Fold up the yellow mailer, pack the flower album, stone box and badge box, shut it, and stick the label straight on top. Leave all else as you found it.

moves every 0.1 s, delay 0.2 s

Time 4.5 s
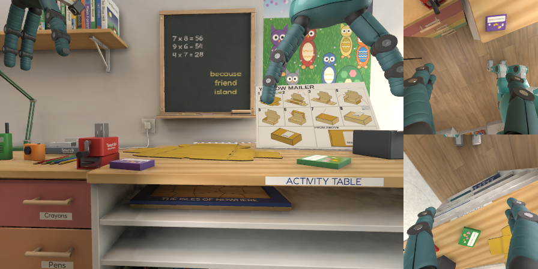C502 R540487316499600500411500546126t500425646i512574647m488574647e597442268 L430469336501600500589499454126t500575645i512426647m488426647e379445292 E527502

hold
R500498500 L500498500
R500494500e500503502 L500494499e500494499
R500489500e499503504 L500490499e499488497
R500485500e499498503 L500486500e499484497
R500480500501500500500e498492502 L499481499501500499500e499483498
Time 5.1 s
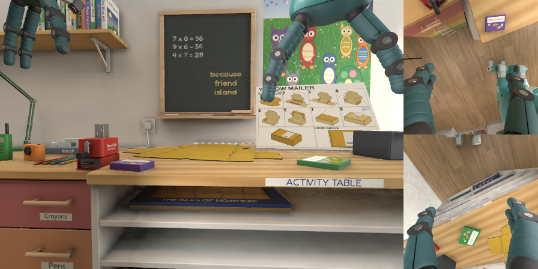C502 R540486316499600500411500546126t500425646i512574647m488574647e597443268 L430468335501600499589499454126t500575645i512426647m488426647e379446292 E527502

R499476500e497489501 L498475498502500499500e498482498
R499473500e495486501 L498468496503500499500e499480497
R500475500e495486501 L498471496502500499500e499479496
R501479500e497486500 L498475496502500499500e498481495
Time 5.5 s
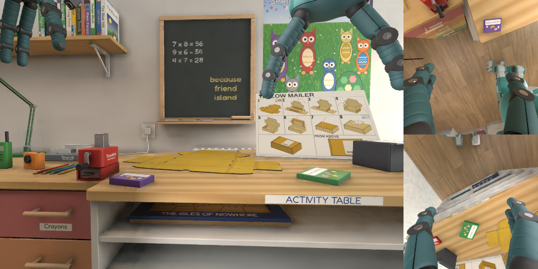C502 R540485315499600500411499546126t500425646i512574647m488574647e596449269 L430467334502600502589499454126t500575645i512426647m488426647e378446291 E527502

R500481500e497485499 L499477497502500499500e497482495
R499480500500500499500e497484499 L498475496502500499500e497481495
R500478500e496482499 L498473496503500498500e497479494
R500480500e498482498 L498473495503500498500e496480494
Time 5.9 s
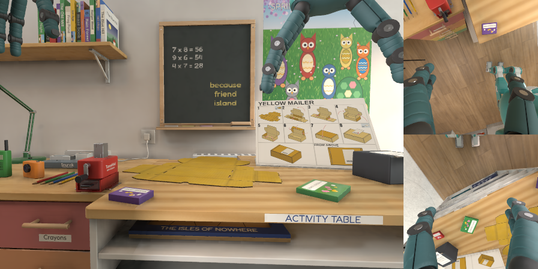C502 R539483315499600500411499546126t500425646i512574647m488574647e594450268 L429463332503600505589499454126t500575645i512426647m488426647e377446288 E527502

R500479500e498482498 L497472495503500499500e497479494
R500476500501500500500e497480497 L497469494503500499500e496477492
R500477500e497480497 L497467493504500498500e496477491
R500479499e497481497 L496468493504500498500e495478491
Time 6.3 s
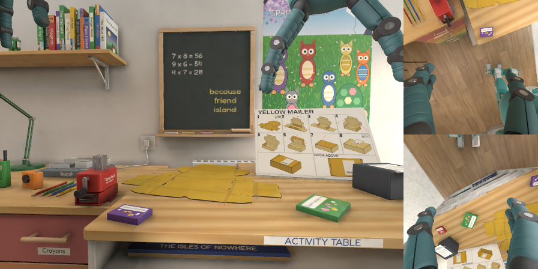C502 R539483314500600501411500546126t500425646i512574647m488574647e592452267 L427460329506599510589499454126t500575645i512426647m488426647e375446285 E527502

R499476499e496479496 L495465491505500497500e495476489
R499477500e495478495 L495465491505500497500e494477489
R500477500e495478495 L494462489505500497500e494476488
R500478500e495478493 L494462488506500497500e493475486
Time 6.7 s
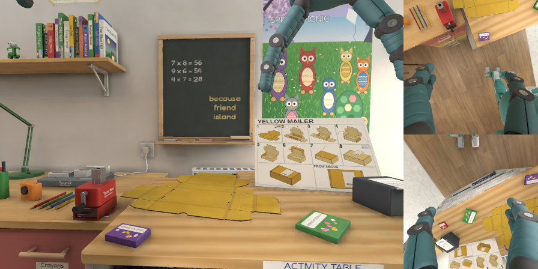C502 R538483312500600501411500546126t500425646i512574647m488574647e589453264 L425456325510598516589499454126t500575645i512426647m488426647e373447279 E527502

R500478499501500500500e494478493 L493460484507500497500e492476483
R499478500e492478492 L491458482507500497500e491476482
R500478500e490478491 L489457480508500496500e490476480
R500480500e489479490 L488458478508500495500e488478478
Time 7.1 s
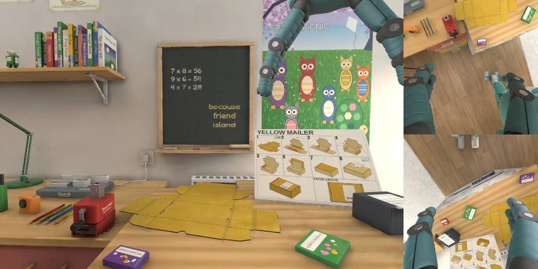C502 R537485311500600502411499546126t500425646i512574647m488574647e586456260 L421450317514596526589499454126t500575645i512426647m488426647e369448272 E527502

R500485500499500500500e487483489 L489462477508500496500e488482478
R501491501e486486488 L490471480507500497500e488483477
R501497502499500500500e488494492 L493481487505500498500e491489482
R501503502499500501500e493503498 L497492494
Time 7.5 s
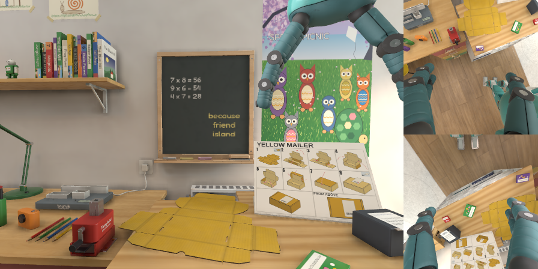C502 R537491310500600501411500546126t500425646i512574647m488574647e581460255 L416446307520591537589500454126t500575645i512426647m488426647e364452262 E527502

R501506502e499508503
L500498500
L499497499501500499500
hold
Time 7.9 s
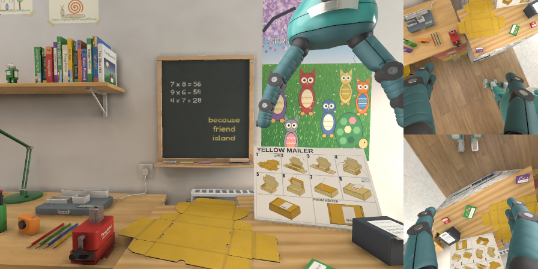C502 R537496310499600499411499546126t500425646i512574647m488574647e577464253 L415447305521590539589500454126t500575645i512426647m488426647e361453257 E527502

L499499498
hold
hold
hold
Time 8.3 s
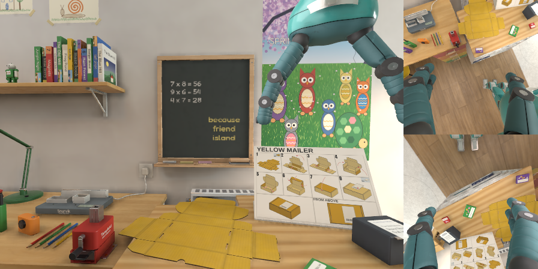C502 R537495310499600500411499546126t500425646i512574647m488574647e578464253 L415446305521589540589499454126t500575645i512426647m488426647e361453257 E527502

hold
hold
hold
hold
hold
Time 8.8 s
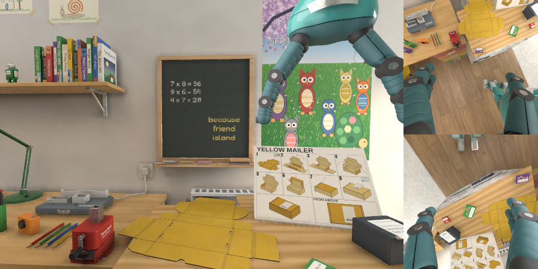C502 R537495310499600500411499546126t500425646i512574647m488574647e578464253 L415446305521589540589499454126t500575645i512426647m488426647e361453257 E527502

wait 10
B504498505
B513494516
B524490529
B535486541
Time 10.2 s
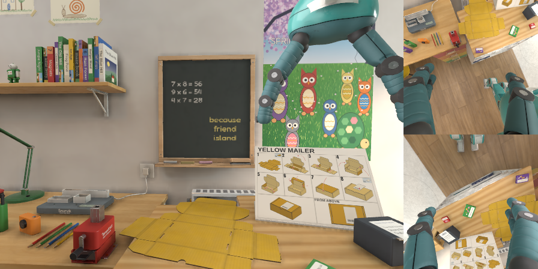C502 R537495310499600500411499546126t500425646i512574647m488574647e578464252 L414446305522589540589499454126t500575645i512426647m488426647e361453258 E527502

B544482552
B552479561
B557478568
B560477572
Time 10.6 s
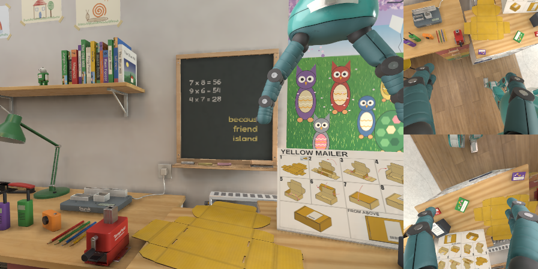C502 R537495310499600500411499546126t500425646i512574647m488574647e576464249 L414446305521589540589499454126t500575645i512426647m488426647e360453258 E527502

B562477574
B561478572
B557479568
B552480562
